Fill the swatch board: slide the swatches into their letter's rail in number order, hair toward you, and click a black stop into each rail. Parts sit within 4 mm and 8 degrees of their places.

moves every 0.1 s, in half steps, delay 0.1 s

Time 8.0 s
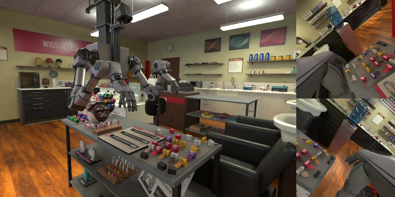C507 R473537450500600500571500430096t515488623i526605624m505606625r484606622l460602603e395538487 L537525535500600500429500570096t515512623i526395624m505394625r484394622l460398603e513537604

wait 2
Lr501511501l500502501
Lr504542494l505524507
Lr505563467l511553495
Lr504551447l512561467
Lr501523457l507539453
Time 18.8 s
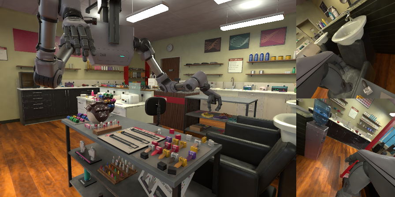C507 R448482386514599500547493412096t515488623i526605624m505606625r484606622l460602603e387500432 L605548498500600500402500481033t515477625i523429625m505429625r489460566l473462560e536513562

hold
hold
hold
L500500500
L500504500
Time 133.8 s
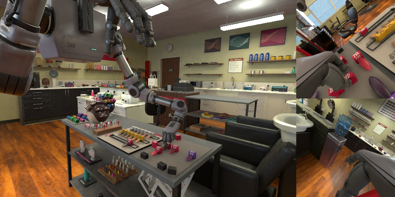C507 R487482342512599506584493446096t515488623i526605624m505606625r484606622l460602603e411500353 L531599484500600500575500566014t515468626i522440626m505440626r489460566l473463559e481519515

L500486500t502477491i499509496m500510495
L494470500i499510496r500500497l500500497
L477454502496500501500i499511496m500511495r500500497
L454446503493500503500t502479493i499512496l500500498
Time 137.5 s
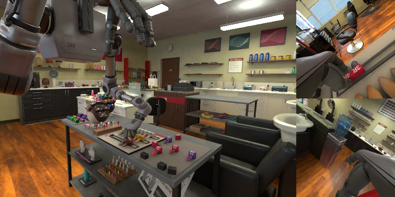C507 R487482342512599506584493446096t515488623i526605624m505606625r484606622l460602603e411500353 L473597491498600499572503569011t514466625i522440625m505440625r488458556l472461551e431517543

hold
Lt502489497i500506498m500505498
L500496500t500501500i500501500m500501500
L500488500i500499500m500499500
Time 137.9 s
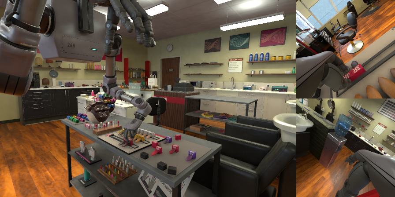C507 R487482342512599506584493446096t515488623i526605624m505606625r484606622l460602603e411500353 L473597491498600499572503569012t514466625i522440625m505440625r488458556l472461551e431517543

L502480499500498500500i500499500
L512476504500496500500t500500499i500499500m500499500
L527476509500490500500i500499500m500499500
L553486520500482500500t500505500i500495500m500495500r500501504l500501503
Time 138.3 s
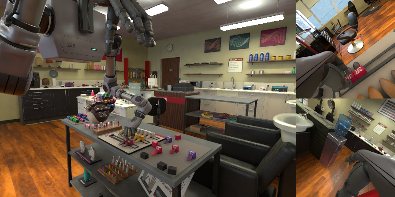C507 R486482342512599506584493446096t515488623i526605624m505606625r484606622l460602603e411500353 L473593491498600499571503570014t515468625i522438626m505439626r488458556l472461551e431516545

L577496527500472500500t500508500i501492500m500492500r500501505l500501504
L597500533499466498500t500508500i501492500m500492500r500501505l500501505
L605500536499462498500i500496500r500501505l500501505
L607500537502462499500r500501505l500501504
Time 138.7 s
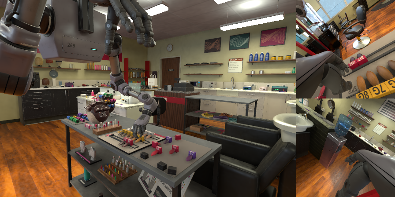C507 R487482342512599506584493446096t515488623i526605624m505606625r484606622l460602603e411500353 L489592496498600499557502582028t514475624i522431626m505432626r488459561l473462555e445511555

L606500535502462499500
L606500534499462498500
L607500537501462497500l500500501
L605500538501462497500
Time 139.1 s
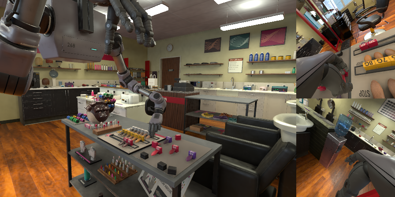C507 R487482342512599506584493446096t515488623i526605624m505606625r484606622l460602603e411500353 L512592504499600499531502595032t514477624i523430626m505429626r489460566l473463559e460505559

L604500534502462499500
L604500534502464499500
L604502534501464497500
L597504533501466497500
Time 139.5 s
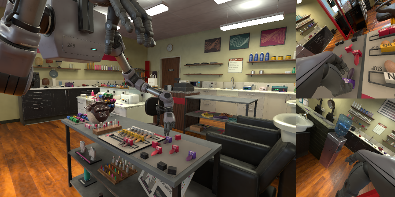C507 R487482342512599506584493446096t515488623i526605624m505606625r484606622l460602603e411500353 L535592512499600499504501600032t514477624i523430626m505429626r489460566l473463560e472504556

L579506527502472499500
L557510518502478499500
L535514512502486499500
L513512506
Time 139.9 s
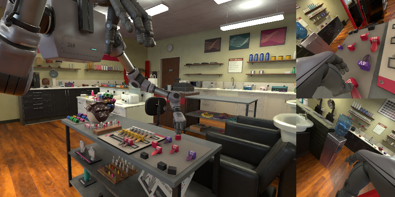C507 R487482342512599506584493446096t515488623i526605624m505606625r484606622l460602603e411500353 L553593518499600499482500598032t514477624i523430626m505429626r489460566l473463560e481505548

L503508501
hold
hold
L500500500
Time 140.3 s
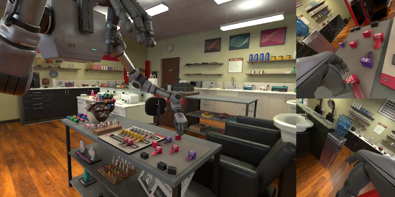C507 R487482342512599506584493446096t515488623i526605624m505606625r484606622l460602603e411500353 L554594519500600500479500598032t514477624i523430626m505429626r489460566l473463560e483506546

hold
L500502500t501498500i500503500m500503500
L500512500t501495500i499506500m500506500
L500522500
L499520498501500502500t500496500i499506500m500506500
L500512500t500496500i499506500m500506500
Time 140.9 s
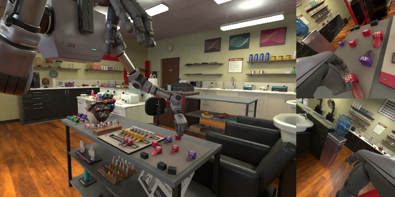C507 R487482342512599506584493446096t515488623i526605624m505606625r484606622l460602603e411500353 L554597519500600500479500598024t515473624i522435626m505434626r489460566l473463560e484507543

L501506502500500500500t500496500i499506500m500506500
Lt500496500i499506499m500506499
Lt500501500i500503499m500506499
Lt500496499i500503499m500503499
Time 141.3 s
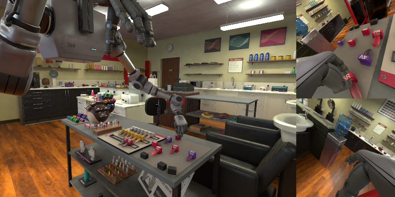C507 R487482342512599506584493446096t515488623i526605624m505606625r484606622l460602603e411500353 L554599519499600500479500598014t515470625i522441626m505440626r489460566l473463560e485507542

Lt501487496i500506498m500504498r500500498l500500498
L500494500t502479493i499509497m500506496r500500497
L500468500t502479493i499510497m500508496l500500497
L501442502i499511496r500500497
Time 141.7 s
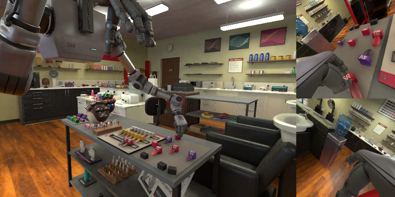C507 R487482342512599506584493446096t515488623i526605624m505606625r484606622l460602603e411500353 L554598519499600500479500598012t515469624i521442625m505442625r489460564l473463558e485507542

L501440502m500509496r500500497l500500498
L500452500l500500498
L499474498r500500497l500500498
hold
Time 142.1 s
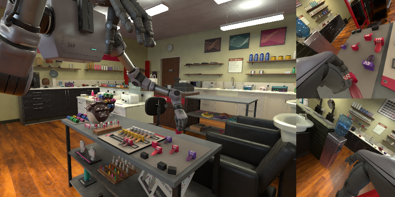C507 R487482342512599506584493446096t515488623i526605624m505606625r484606622l460602603e411500353 L554587519499600500479499598011t515468624i521442625m505442625r489460561l473463556e481502552

L499500498r500499497l500499498
hold
B500499500
Lr500499498l500499498 B503492505
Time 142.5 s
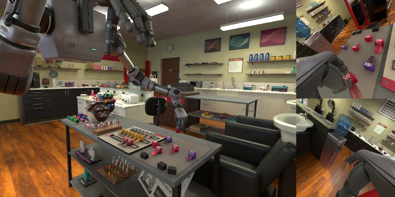C507 R487482342512599506584493446096t515488623i526605624m505606625r484606622l460602603e411500353 L554586519499600500479500598011t515468624i521442625m505442625r488459558l473462553e481501553

B508480513
B515467521
B520456527
Lr500499500l500499499 B523448532
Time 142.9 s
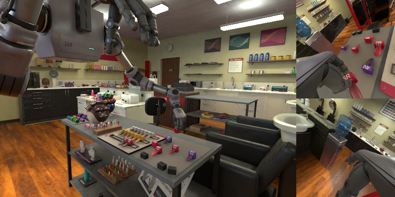C507 R489483338512599507586493449096t515488623i526605624m505606625r484606622l460602603e413500345 L551586516499600500476500597011t515468624i521442625m505442625r488458556l473461551e477501547

B524446534
B523449533
B519457528
B514467521
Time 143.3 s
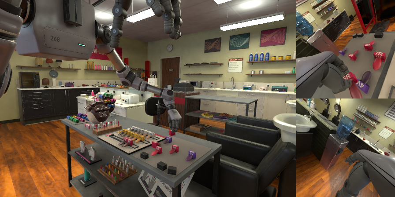C507 R497482322511599508590493458096t515488623i526605624m505606625r484606622l460602603e420500322 L541586505499600500467500594011t515468624i521442625m505442625r488457556l472460551e464501530

B508481512
hold
hold
hold
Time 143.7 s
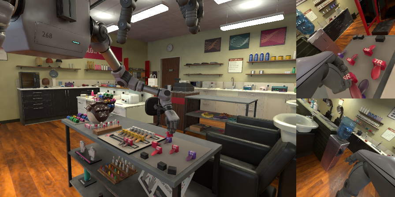C507 R501482315511599508592493462096t515488623i526605624m505606625r484606622l460602603e424500313 L537586500499600500463500593011t515468624i521442625m505442625r488457556l472460551e459501522

hold
hold
hold
L490494497501490502500
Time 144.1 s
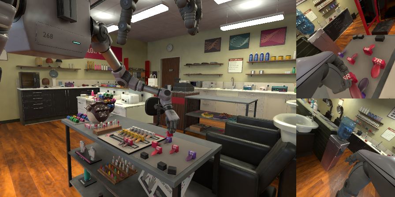C507 R501482316511599508592493461096t515488623i526605624m505606625r484606622l460602603e424500313 L537586501499600500463500593011t515468624i521442625m505442625r488457556l472460551e459501522

L478490494501478502500
L460492490503460503500
L445496485505444507500
L434498481501436508500
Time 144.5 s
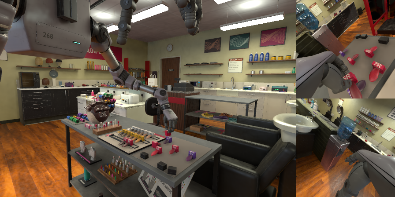C507 R501482316511599508592493461096t515488623i526605624m505606625r484606622l460602603e424500313 L533584500497600501448497585011t515468624i521442625m505442625r488457556l472460551e452498528

L433498477500432506500
L431500478498430507500
L429502479498430507500
L430502480498428507500
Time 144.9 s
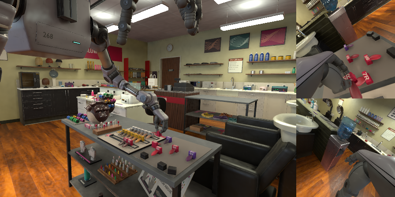C507 R501482316511599508592493461096t515488623i526605624m505606625r484606622l460602603e424500313 L518584496491600499414493550011t515468624i521442625m505442625r488457556l472460551e433497533

L427500479498424507500
L430500480497426508500
L431502482496426506500
L429506483496428506500
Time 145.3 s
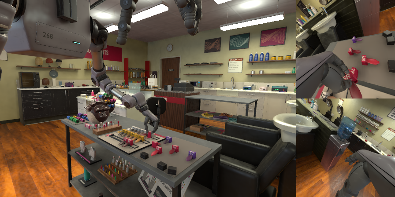C507 R501482316511599508592493461096t515488623i526605624m505606625r484606622l460602603e424500313 L502583491488599492401488500011t515468624i521442625m505442625r488457556l472460551e414502526

L428510481493428505500
L434522481493434505500
L444534483495444504500
L459536488496460501500
